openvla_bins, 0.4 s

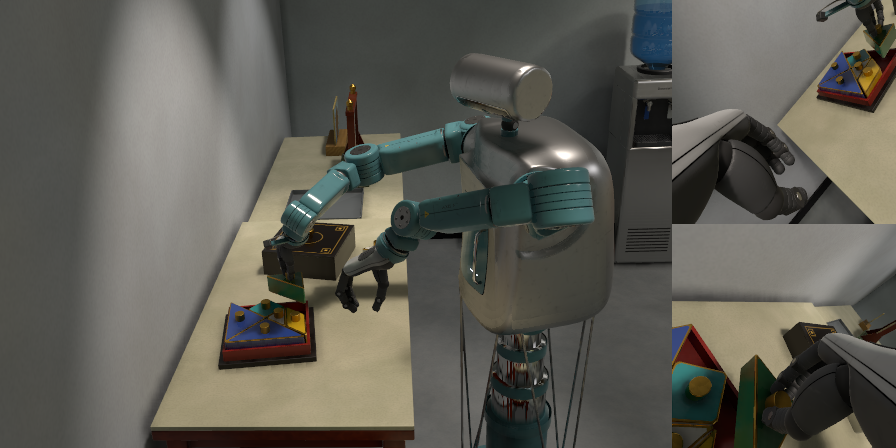R -125 128 1894, 7 91 41, -34 -37 87, 16, tips 15 30 124, 21 60 126, 4 62 125. L 58 158 1423, 6 91 41, 96 5 -26, 28, tips 15 -25 124, 21 -68 125, 4 -68 125. Base. Camera 1032, -6 -91 -41

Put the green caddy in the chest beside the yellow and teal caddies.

129 133 118 129 131 129 4 128 128 128 128 128 128 128 128 128 128 128 128 128 128 128 73 128 128 128 128 128 128 128 128 128 128 128 128
